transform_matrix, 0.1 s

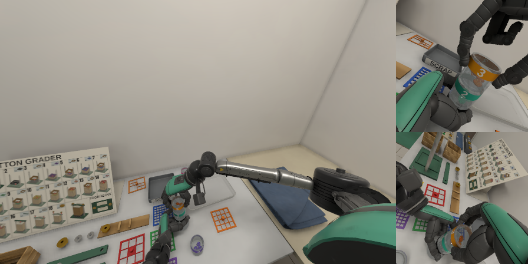R 408 -88 141, 0 -1 -100, 45 89 0, 40, tips 13 16 124, 24 69 125, 6 72 125, -10 43 56, -22 42 51. L 417 -113 46, 31 -86 -40, -94 -33 0, 26, tips 16 -25 123, 23 -63 124, 7 -68 124, -11 -43 56, -22 -42 51. Base. Camera 103 -36 616, 80 -35 -48, -39 -92 2
right matrix: -0.892 0.453 0.003 0.408 0.453 0.892 -0.006 -0.088 -0.006 -0.004 -1.000 0.141; gripper: 0.040; thumb: 0.013 0.016 0.124; index: 0.024 0.069 0.125; middle: 0.006 0.072 0.125; ring: -0.010 0.043 0.056; little: -0.022 0.042 0.051
left matrix: 0.134 -0.943 0.305 0.417 -0.375 -0.334 -0.865 -0.113 0.917 0.002 -0.398 0.046; gripper: 0.026; thumb: 0.016 -0.025 0.123; index: 0.023 -0.063 0.124; middle: 0.007 -0.068 0.124; ring: -0.011 -0.043 0.056; little: -0.022 -0.042 0.051
base: 0.000 0.000 0.000

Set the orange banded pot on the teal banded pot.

right matrix: -0.854 0.520 -0.005 0.410 0.520 0.854 0.003 -0.094 0.006 0.000 -1.000 0.136; gripper: 0.025; thumb: 0.016 0.039 0.120; index: 0.022 0.065 0.124; middle: 0.007 0.064 0.122; ring: -0.010 0.042 0.056; little: -0.021 0.042 0.051
left matrix: 0.139 -0.943 0.303 0.416 -0.372 -0.333 -0.867 -0.115 0.918 0.008 -0.397 0.044; gripper: 0.011; thumb: 0.018 -0.054 0.114; index: 0.021 -0.050 0.120; middle: 0.005 -0.050 0.116; ring: -0.010 -0.043 0.056; little: -0.021 -0.041 0.052
